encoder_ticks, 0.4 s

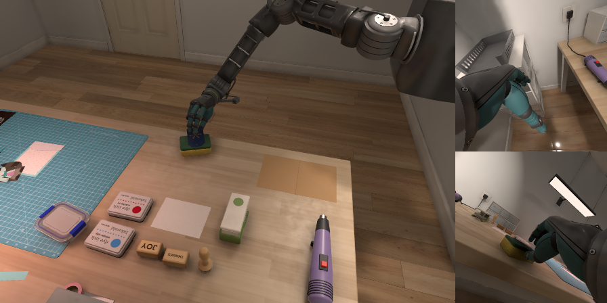R joints 74 122 -125 88 -123 -55 -149, 266 -733 35, 77 -7 -63, 63 -7 77, 27, tips 15 37 124, 21 79 125, 4 78 125, -10 40 66. L joints 91 22 -82 120 57 -96 115, 446 -49 176, 5 -29 -96, -96 -26 3, 96, tips 15 12 123, 21 -106 124, 4 -106 125, -13 -107 122. Torso joints 262. Camera 969 -446 622, -72 -19 -67, -26 97 0
2895,3438,629,3048,643,1421,351,27,15,37,124,21,79,125,4,78,125,-10,40,66,3088,2300,1114,3412,2694,953,3352,96,15,12,123,21,-106,124,4,-106,125,-13,-107,122,262

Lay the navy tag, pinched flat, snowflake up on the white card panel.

2874,3464,677,3074,639,1426,368,27,15,37,124,21,79,125,4,79,125,-10,40,65,3088,2300,1114,3412,2694,953,3352,96,15,12,123,21,-106,124,4,-106,125,-13,-107,122,262
